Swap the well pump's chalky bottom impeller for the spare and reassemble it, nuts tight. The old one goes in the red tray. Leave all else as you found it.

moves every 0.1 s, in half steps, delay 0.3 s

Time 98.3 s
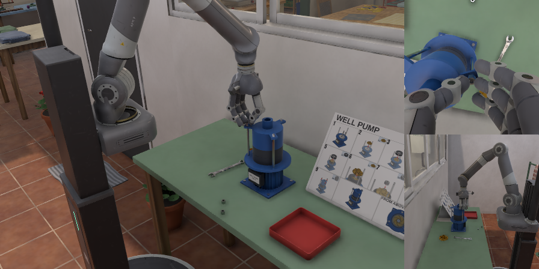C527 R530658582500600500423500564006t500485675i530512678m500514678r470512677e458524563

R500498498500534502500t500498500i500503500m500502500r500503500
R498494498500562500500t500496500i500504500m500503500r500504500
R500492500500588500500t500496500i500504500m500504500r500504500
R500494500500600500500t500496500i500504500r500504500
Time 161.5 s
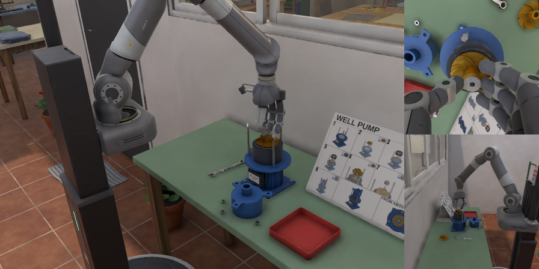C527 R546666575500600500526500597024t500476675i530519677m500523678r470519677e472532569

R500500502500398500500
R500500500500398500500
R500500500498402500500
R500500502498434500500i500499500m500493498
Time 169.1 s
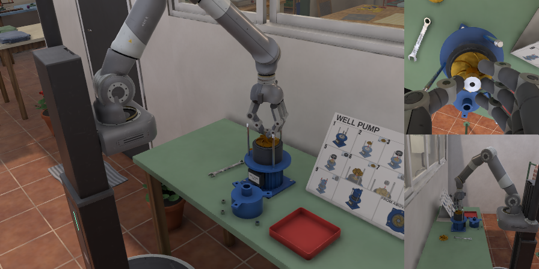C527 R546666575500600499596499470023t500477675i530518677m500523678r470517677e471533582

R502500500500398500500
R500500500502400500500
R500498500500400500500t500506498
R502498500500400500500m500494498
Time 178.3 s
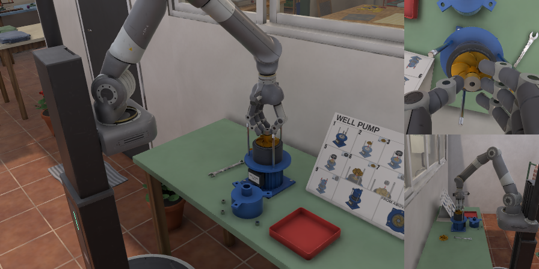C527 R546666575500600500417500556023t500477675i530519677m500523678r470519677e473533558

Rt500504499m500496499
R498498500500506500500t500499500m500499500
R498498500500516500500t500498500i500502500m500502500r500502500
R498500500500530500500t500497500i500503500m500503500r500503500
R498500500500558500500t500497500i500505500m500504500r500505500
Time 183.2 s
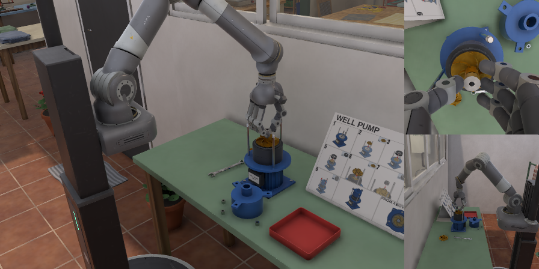C527 R546666576500600500417500444023t500477675i530519677m500523678r470520677e470542606

R498498498500392500500i500499500r500499500
R500498498500392500500t500507498
R500500498500390500500
R500498498502390500500
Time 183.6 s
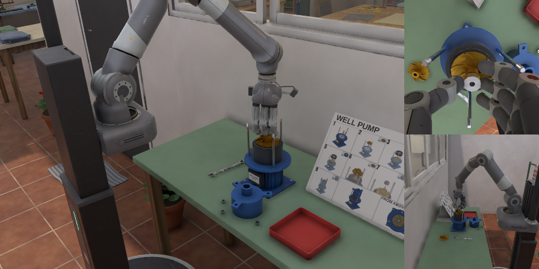C527 R546666576500600500496500400022t500477675i530518677m500523678r470519677e470537595

R500498498502392500500
R500500498500394500500
R500500498500392500500
R502498498500392500500
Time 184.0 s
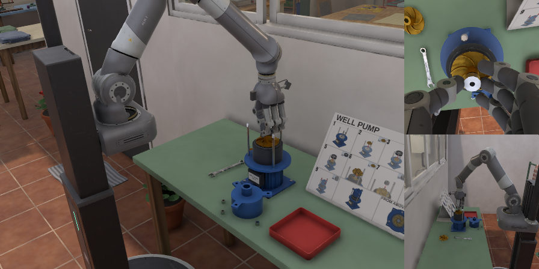C527 R546666576500600500564500423022t500477676i530518677m500523678r470519677e470534586

R502498498500392500500
R502500500500392500500
R502500500500392500500
R502500500500392500500
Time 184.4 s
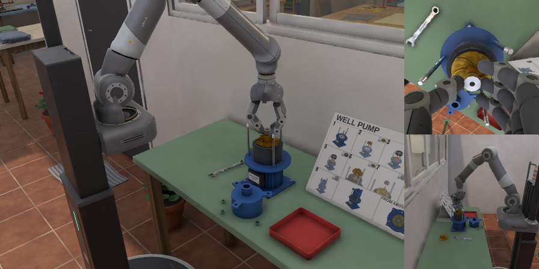C527 R546666575500600500600500495022t500477676i530517677m500523678r470519677e471532579

R500500500500392500500
R500500500500392500500
R500500502500392502500
R500500502500392502500
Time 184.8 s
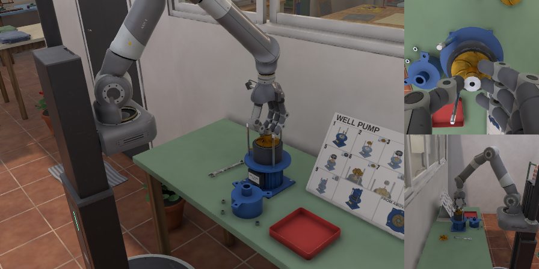C527 R546666575501600500571500571022t500477676i530517677m500523678r470519677e471532572

R500500502500392500500
R500500500500392500500
R500500500500392500500
R500500502500392500500
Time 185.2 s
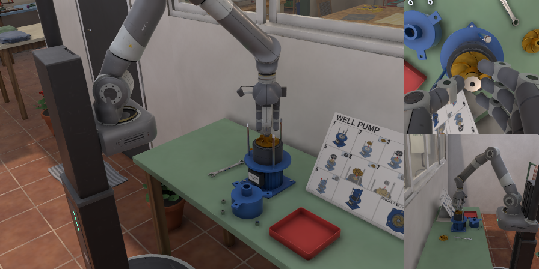C527 R546666575500600500495500600022t500477676i530517677m500523678r470519677e472532565

R498500500500392500500
R498500500500390500500
R498500500500398500500
R498498500500438500500
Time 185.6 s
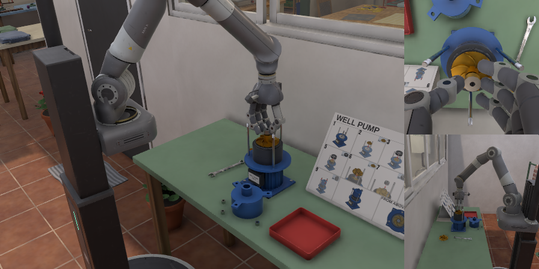C527 R546666575500600500423500564022t500478676i530517677m500523678r470519677e473532559

R498494500500480500500
R498490500
R498488500
R500492500
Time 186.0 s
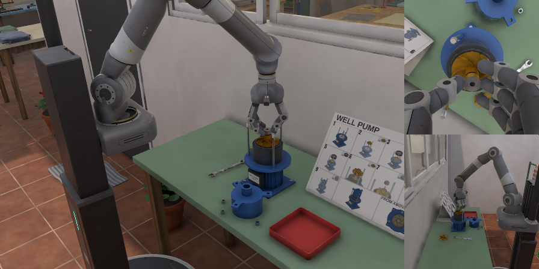C527 R546665575500600500402500520022t500478675i530517677m500523678r470519677e473533555

hold
hold
R500466500500504500500
R501434496500512500500i500499500m500491498r500499500
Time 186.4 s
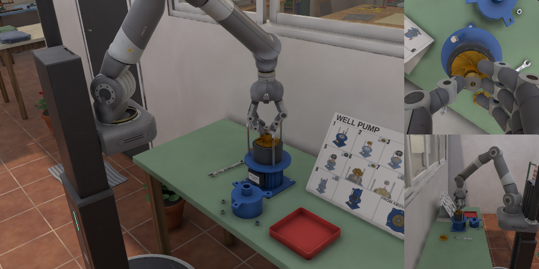C527 R546664575500600500402500520022t500478675i530517677m500524679r470519677e472532555

R513422480500542500500
R531432459500574502500
R548458439500588502500
R556484425500590500500
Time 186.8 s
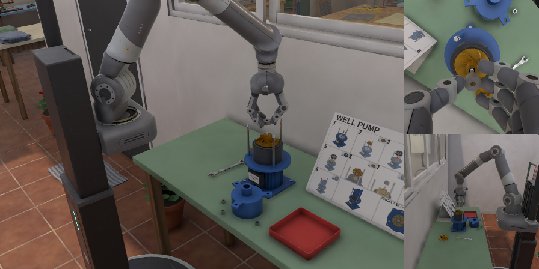C527 R547652574501600500406501535022t500478675i530517677m500524679r470518677e466529556

R555506421500590500500
R554524424500588500500
R549546432500588500500
R540566444500588500500
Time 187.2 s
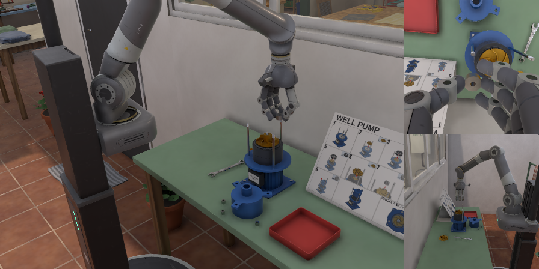C527 R558647558500600500449500586022t500478675i530517677m500524679r470518677e471532555

R532580457498590498500
R526588468498590498500
R517594477500588498500
R513596480500586498500
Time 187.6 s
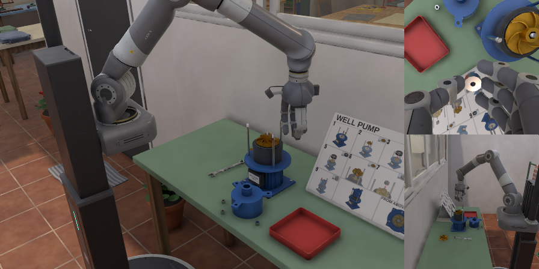C527 R568661546499600500516500599022t500478675i530517677m500524679r470518677e484541554

R510598484498580498500
R507600489498568498500
R505602493500538498500m500490497
R505602493
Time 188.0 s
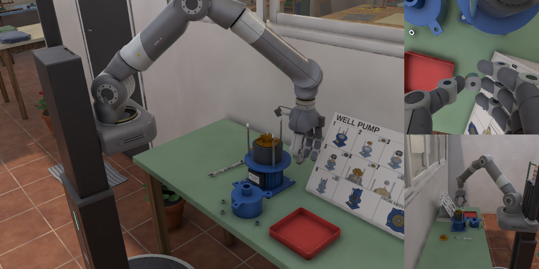C527 R571682541499600500573501568022t500478675i530517677m500524679r470518677e495552556

R502598498500500498500
R500590500
R500570502
R498552500
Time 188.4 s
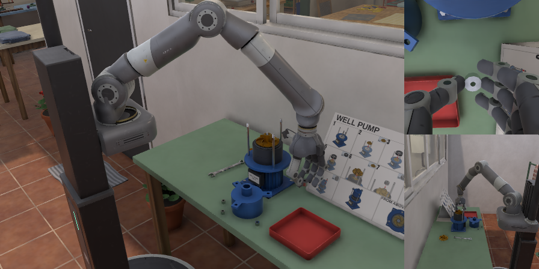C527 R572704539499600500584501554022t500478675i530517677m500524679r470518677e504566556

R500534500
R500524500
R500516502
R498512502
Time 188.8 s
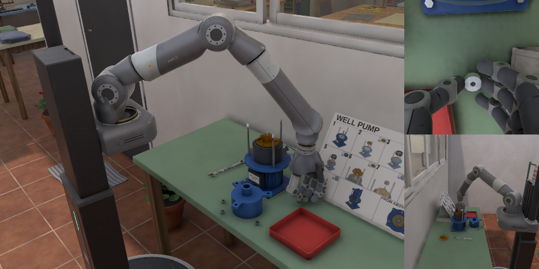C527 R572716539499600500584501555022t500478675i530517677m500524679r470518677e508574555

R500504502500500498500
hold
hold
Rt500504499m500493498
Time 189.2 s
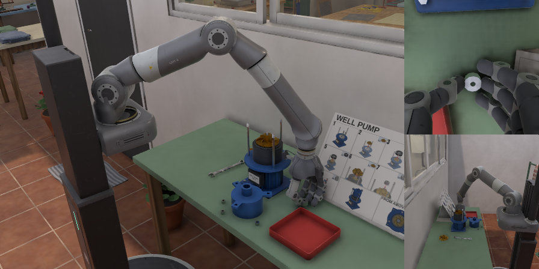C527 R572719539500600500584500555022t500478675i530517677m500523679r470518677e509576554

Rt500501500m500498500
Rt500499500i500501500m500501500r500501500
Rt500498500i500503500m500502500r500503500
Rt500497500i500504500m500504500r500504500
Rt500496500i500505500m500505500r500505500
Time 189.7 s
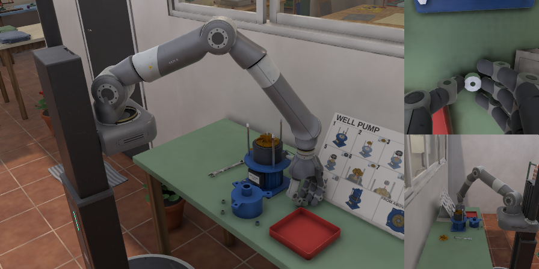C527 R572719539500600500584500555023t500477676i530517677m500524679r470518677e508575554

Rt500493500i500508501m500507500r500507501
Rt500495500i500508501m500506499r500507501
hold
Rm500501500
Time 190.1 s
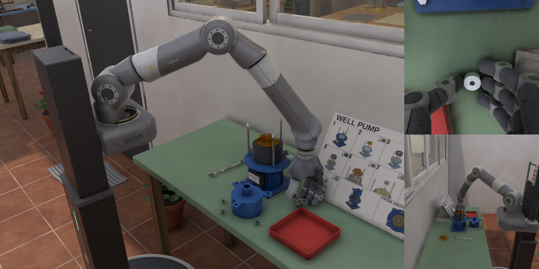C527 R572719539500600500584500555031t500473676i530522677m500528679r470523677e508576554

Rt500499500m500498500
Ri500501500m500497500
R498494498
R498466498
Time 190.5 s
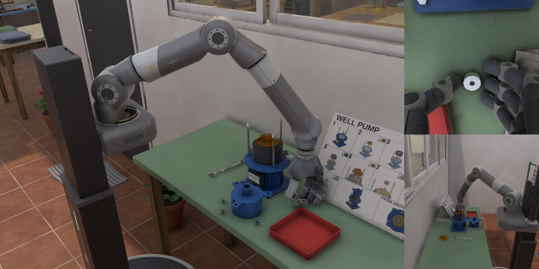C527 R572719539500600500584500555037t500470676i530528678m500531678r470528678e509576555

R500434500
R500410502e474442514
R500402500e468440515
R502412500
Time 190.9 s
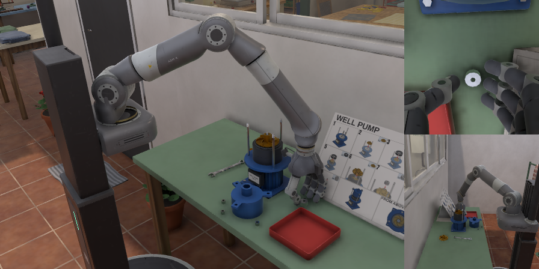C527 R572711539501600500584500555036t500469676i530528678m500529678r470528678e506570555

R498432500
R500462500
R502488500
hold
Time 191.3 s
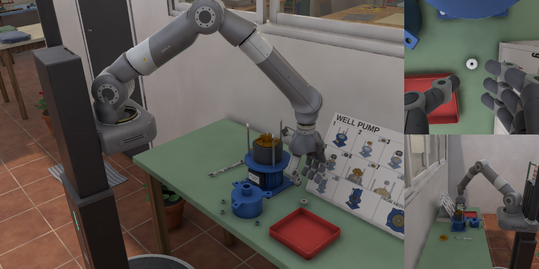C527 R572692539501600500584499555036t500469676i530528678m500529678r470528678e499559557

hold
Ri500501501r500502501
Rt500491503i500515504m500509503r500515504
Rt500471506i500544504m500528505r500545504
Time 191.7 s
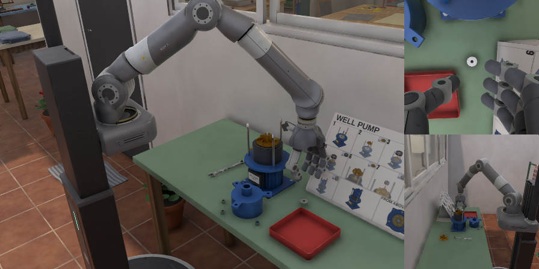C527 R572691539500600500584500555036t500469676i530528678m500529678r470528678e499558557

Rt500451503i500577490m500545503r500577490
Rt500446497i500573482m500548498r500573482
Rt500461495i500549481m500538495
Rr500521488
Rt500490497i500514489r500514489
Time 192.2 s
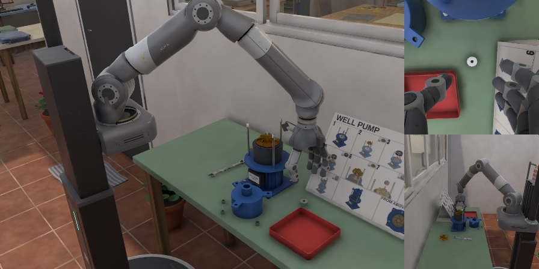C527 R572691539500600500584500555099t500439682i530583680m500561683r470583680e499558557

Rr500510492
R496496503500502500500t500502499m500497500
R486478518500510500500t500511500m500488500
R473456536500518500500t500511499r500501499
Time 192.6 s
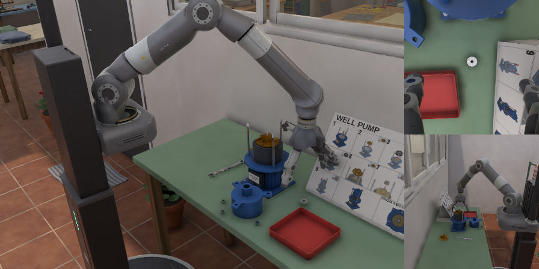C527 R572691539500600500584500555152t500408676i530621660m500590678r470621660e499558557

R463438552500526500500t500510499m500490499
R458432559500530500500t500508499m500490499
R458430559500532502500t500507499m500490499
R456430561500532502500t500506500m500489500
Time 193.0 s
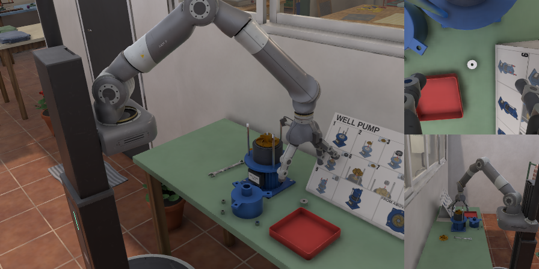C527 R568685545501600500589500546137t500418677i530624657m500579679r470624657e493550563

R454432561500532502500t500507500m500488500
R454432563500530502500t500507500m500487500
R456434563500530502500t500508500m500488500
R456442561500530502500t500508500m500488500
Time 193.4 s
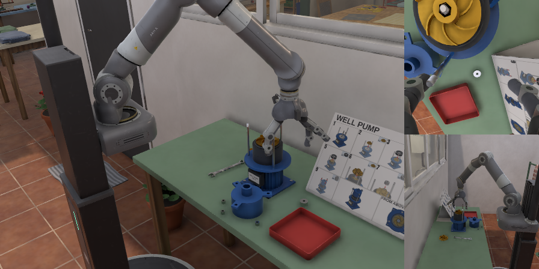C527 R558668559501600500598499520115t500427676i530624657m500565678r470624657e480538572

R461464554500526502500t500509500m500488500
R471484540500518502500t500509500m500488500
R485496522500510502500t500510500m500488500
Rt500510500m500488500
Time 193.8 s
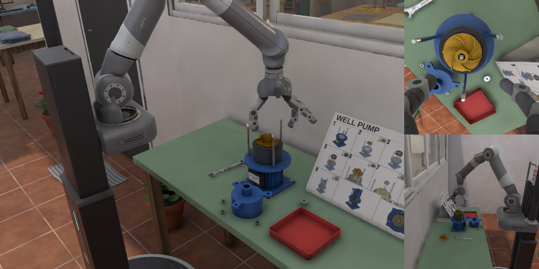C527 R549656571501600500600499500095t500434676i530624657m500552678r470624657e467530577

Rt500510500m500488500
Rt500509500m500489500
Rt500511500m500495500
Rt500512500m500495500
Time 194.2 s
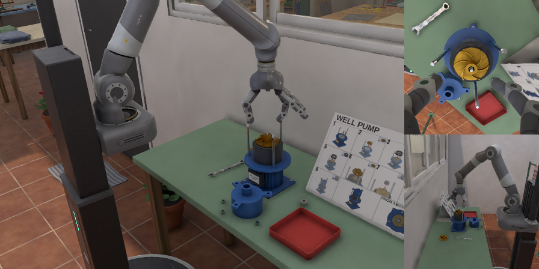C527 R546655575501600500600499493068t500446676i530624657m500536678r470624657e465529578

Rt500512500
Rt500512500m500498500
hold
Rt500503499i500499501m500495499r500499501
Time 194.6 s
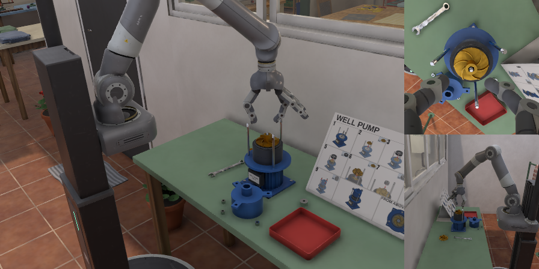C527 R546655575501600500600499494051t500456676i530624657m500530678r470624657e465529578

Rt500505499i500501500m500499500r500501500
Rt500503499i500500501m500497499r500500501
Rt500501500i500500499m500502500r500500499
Rm500501500r500499500
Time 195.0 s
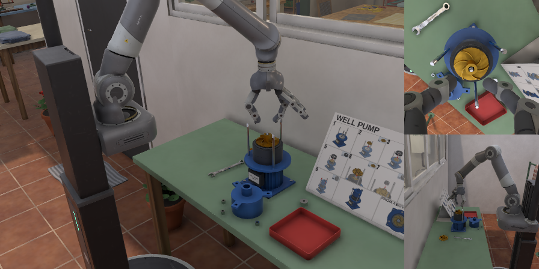C527 R546655575500600500600499494037t500466676i530625657m500526678r470625657e465529578

Rt500503499i500498501m500496499r500498502
R500502500t500506499i500496504m500491498r500496504
R500526500t500507498i500494505m500489497r500492506
R500560500500500502500t500501501i500502499m500505502r500502498
R502574500i500504497m500509502
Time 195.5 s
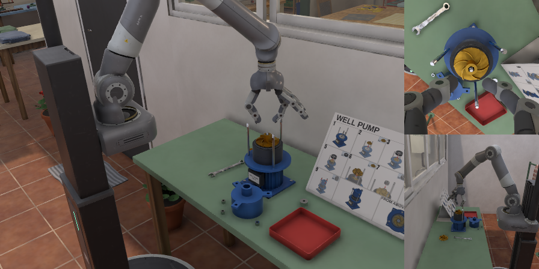C527 R546655575501600500600499494032t500468675i530622658m500524677r470623658e465529578

R502566500r500506495
R498540500
R498514500
Rr500501500
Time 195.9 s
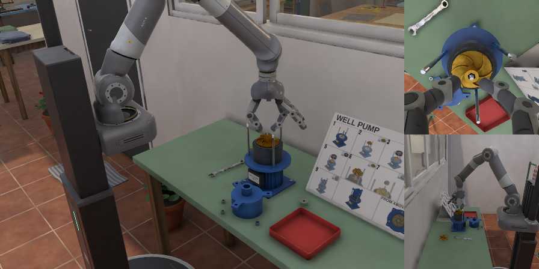C527 R547669575499600500600501494034t500469676i530625657m500527678r470624657e473534580

hold
Rt500502500m500499500
Rt500510500m500490500
Rt500512500m500489500
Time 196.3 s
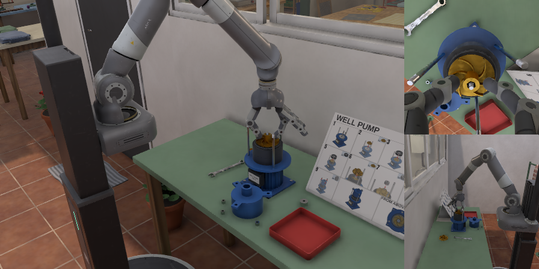C527 R546671575500600500600500494036t500469676i530625657m500529678r470625657e474535580

Rt500501500m500499500
Rt500504498i500499501m500495498r500498502
Rt500508497i500495504m500488495r500495505
Rt500512496i500492507m500483494r500493506
Ri500492506r500492507
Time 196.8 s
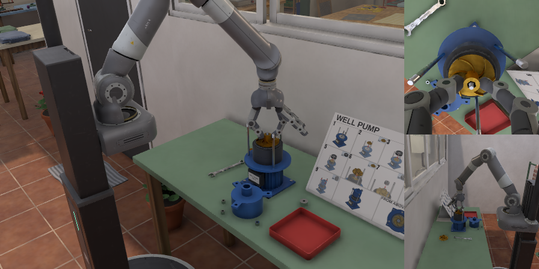C527 R546671575500600500600500494024t500475676i530625657m500523678r470625657e474535580

Rt500511496i500492506r500492506
R500500500i500492506r500492506
Ri500492505r500492506
Ri500492505m500484495r500492505
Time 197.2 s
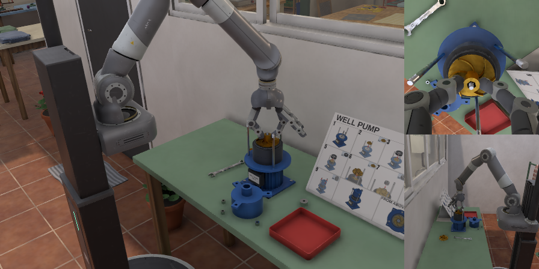C527 R546671575500600500600500494020t500477675i530615665m500520677r470616664e474535580

R500488500i500492505
R500472500i500492505r500497502
R500456500i500492505m500484494r500495503
R500446500
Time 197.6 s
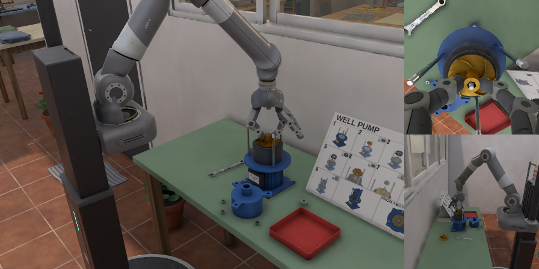C527 R546670575500600500600500494020t500477675i530606670m500520677r470606671e474534580

R500432500500502500500i500497501r500497501
R500418498500506500500r500499500
R484428484500526500500r500498501
R460454463500550500500i500497501r500496502
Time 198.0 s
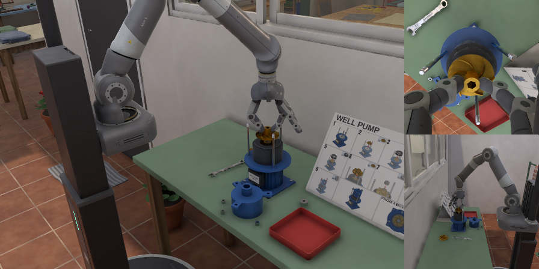C527 R546659575500600500600500493020t500477675i530599675m500520678r470602674e467530578

R445496451500562502500
R440534448500564502500
R439560454500562502500i500498501r500497501
R438568462500562500500
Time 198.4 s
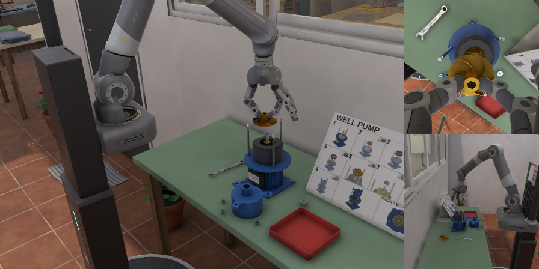C527 R539649569501600500592500462020t500477675i530596676m500520678r470599675e457525576

R434570477498564500500
R430570494498564500500r500498501
R431570512500562500500
R431568524500562500500
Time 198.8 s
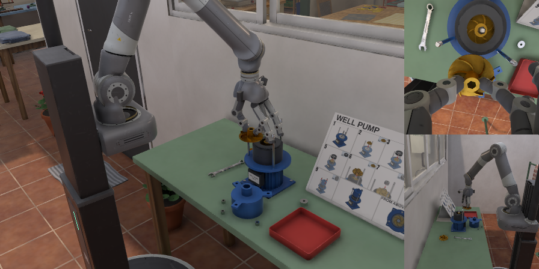C527 R525664560500600500563500423020t500477675i530595676m500520678r470596676e457525576

R436568529500564500500
R442574533500564500500
R454582531500562500500
R463588523500562500500
